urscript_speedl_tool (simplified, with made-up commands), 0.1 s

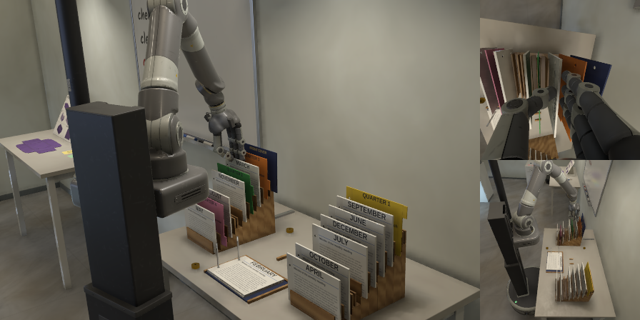R -59 568 2000, 23 96 15, 78 -28 56, 8, tips 0 -18 176, 30 12 189, 0 13 190, -30 11 189. Base. Camera 861, -2 28 96, 100 6 0

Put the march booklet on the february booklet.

speedl(in_tool([0.002, -0.021, 0.058, 0.00, -0.02, 0.08]), a=5)
rq_move(243)
set_thumb([0.000, 0.000, 0.000])
set_index([0.000, 0.000, 0.000])
set_middle([0.000, 0.000, 0.000])
set_ring([0.000, 0.000, 0.000])
set_base([0.000, 0.000, 0.00])
